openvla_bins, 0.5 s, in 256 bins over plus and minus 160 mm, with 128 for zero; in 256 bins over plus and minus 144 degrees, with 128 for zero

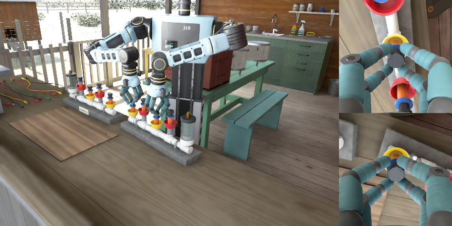R -175 -57 1220, 1 88 47, 92 19 -35, 7, tips 19 -14 130, 19 10 129, -19 11 129, -19 -11 129. L -55 -4 1107, -7 88 46, 83 -21 52, 9, tips 19 14 130, 19 -11 130, -19 -11 130, -19 11 130. Base. Camera 1465, 3 -92 -40

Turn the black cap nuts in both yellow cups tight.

131 129 125 126 87 109 77 128 127 128 128 130 128 128 129 128 128 127 128 133 127 130 129 85 107 77 128 129 128 128 126 128 128 127 128 128 129 128 128 128 128
